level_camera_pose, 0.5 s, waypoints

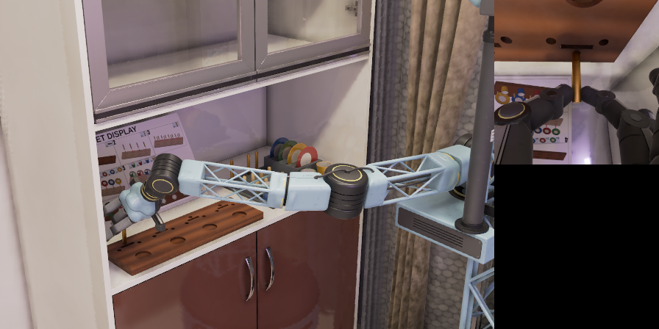R -362 876 1735, -52 72 45, -70 -7 -71, 6, tips 0 -16 175, 30 97 176, 0 13 178, -30 97 176. Camera 970, 0 37 93, 100 1 0
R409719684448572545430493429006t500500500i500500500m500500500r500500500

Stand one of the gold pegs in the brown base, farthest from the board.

R409719684448572545430493429011t500496499i500501500m500503500r500501500
